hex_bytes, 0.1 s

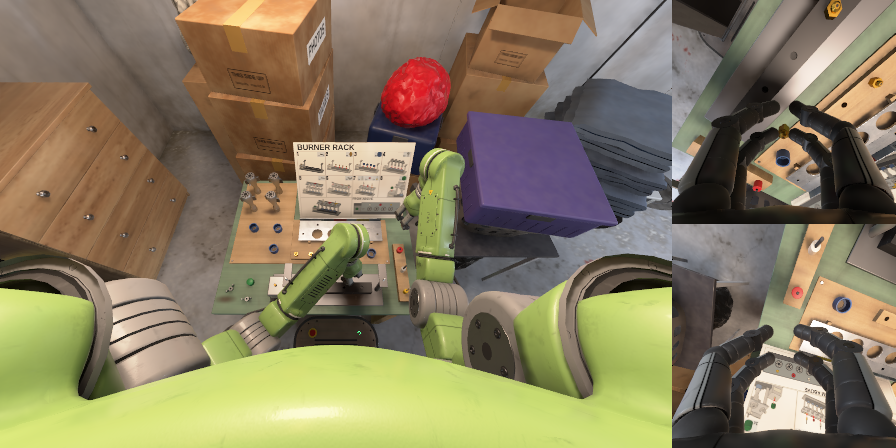R 246 652 359, 0 100 0, -94 0 -35, 22, tips 19 -19 146, 18 19 147, -18 19 147, -18 -19 146. L 28 718 205, 0 100 0, -65 0 76, 9, tips 18 13 147, 18 -12 146, -18 -14 147, -18 14 147. Base. Head 0 62. Camera 806, 0 88 47, 100 0 0

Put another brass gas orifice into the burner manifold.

800800800800800800D3A8008008008008008008008008008008008007C373080D7F48029F0ECF800800800800800800800800800800800800800800800800800
